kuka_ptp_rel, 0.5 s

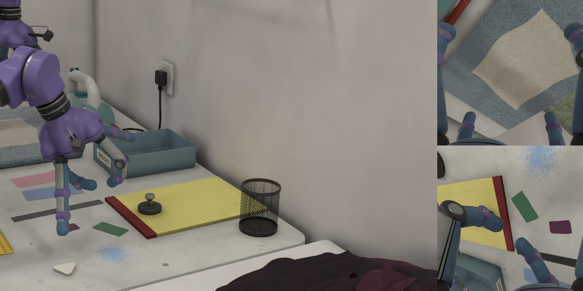R joints 3 19 108 42 -100 -89, 596 -376 94, 46 -10 -88, -49 80 -34, 32, tips 0 -26 163, 146 0 158, 0 25 163, -146 0 157. L joints 27 0 92 106 164 -164, 604 258 151, 0 0 -100, 0 -100 0, 195, tips 0 110 179, 110 0 179, 0 -110 179, -110 0 179. Camera 111 -1534 621, 51 79 -33, 85 -53 5

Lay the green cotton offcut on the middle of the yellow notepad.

R: PTP_REL {A1 5.16, A2 -1.37, A3 -6.62, A4 5.12, A5 -8.06, A6 1.28}
L: PTP_REL {A1 0.01, A2 0.00, A3 -0.03, A4 0.04, A5 -0.04, A6 0.05}
